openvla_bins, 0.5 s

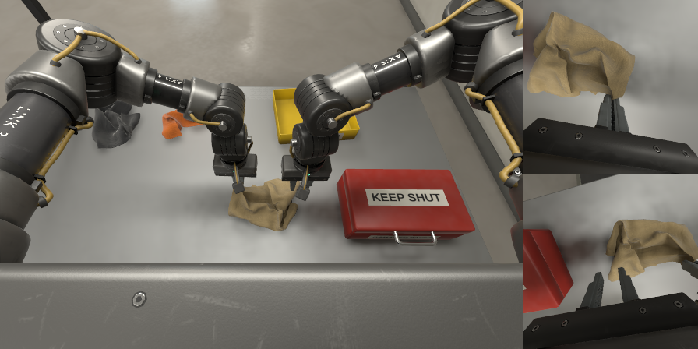R 103 31 649, 0 48 88, -100 0 0, 27. L -67 21 714, 1 48 88, -100 -4 4, 2. Base. Head 0 61. Camera 725, 0 -48 -87

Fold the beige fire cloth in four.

128 128 128 128 128 128 63 105 150 109 127 98 76 0 128 128 128 128 128
